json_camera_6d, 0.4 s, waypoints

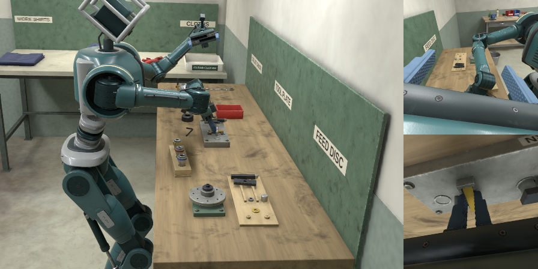R 54 -22 2005, 40 84 36, -8 -36 93, 13. L 11 -399 2003, 6 43 -90, -97 24 5, 110. Base. Camera 758, 4 -93 -36
{"right": {"position": [0.054, -0.022, 2.005], "rotation": [-0.912, 0.403, 0.075, -0.082, -0.359, 0.930], "gripper": 0.013}, "left": {"position": [0.011, -0.399, 2.003], "rotation": [-0.243, -0.869, -0.431, -0.968, 0.244, 0.054], "gripper": 0.110}, "base": [0.000, 0.000, 0.000]}

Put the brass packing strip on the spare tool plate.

{"right": {"position": [0.052, -0.014, 2.008], "rotation": [-0.909, 0.409, 0.083, -0.080, -0.365, 0.927], "gripper": 0.008}, "left": {"position": [0.011, -0.399, 2.003], "rotation": [-0.243, -0.869, -0.431, -0.968, 0.244, 0.054], "gripper": 0.110}, "base": [0.000, 0.000, 0.000]}
